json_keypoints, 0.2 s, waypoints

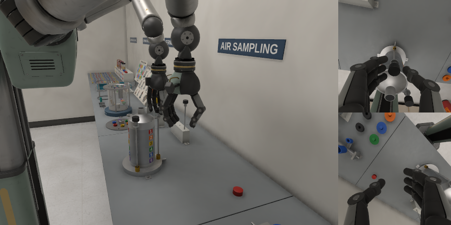R 411 -262 296, 1 0 -100, -70 71 -1, 42, tips 0 -31 145, 23 29 147, 0 29 147, -23 28 146. L 420 -2 252, -1 0 -100, 8 -100 0, 37, tips 0 27 145, 23 -24 146, 0 -27 147, -23 -24 146. Base. Camera 152 -817 527, 34 88 -32, 93 -36 2
{"right": {"points": [409.5, -261.9, 415.8, 432.3, -284.1, 296.1, 388.8, -240.1, 295.6], "thumb": [0.0, -30.7, 144.9], "index": [23.0, 28.5, 146.8], "middle": [0.0, 28.9, 146.7], "ring": [-23.0, 28.4, 146.4]}, "left": {"points": [420.4, -1.9, 372.3, 421.8, -30.2, 252.3, 417.3, 26.5, 252.3], "thumb": [0.0, 27.5, 145.0], "index": [23.0, -23.7, 146.3], "middle": [0.0, -27.1, 146.5], "ring": [-23.0, -23.5, 146.1]}, "base": [0.0, 0.0, 0.000]}

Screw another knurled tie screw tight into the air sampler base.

{"right": {"points": [409.7, -261.6, 415.8, 432.7, -283.9, 296.0, 388.9, -239.6, 295.6], "thumb": [0.0, -30.9, 144.9], "index": [23.0, 28.9, 146.9], "middle": [0.0, 28.7, 147.1], "ring": [-23.0, 28.6, 146.4]}, "left": {"points": [419.4, -2.8, 372.4, 434.0, -24.9, 252.3, 404.6, 20.1, 252.5], "thumb": [0.0, 27.3, 144.9], "index": [23.0, -24.9, 146.6], "middle": [0.0, -25.4, 146.5], "ring": [-23.0, -24.3, 146.1]}, "base": [0.0, -0.1, 0.000]}
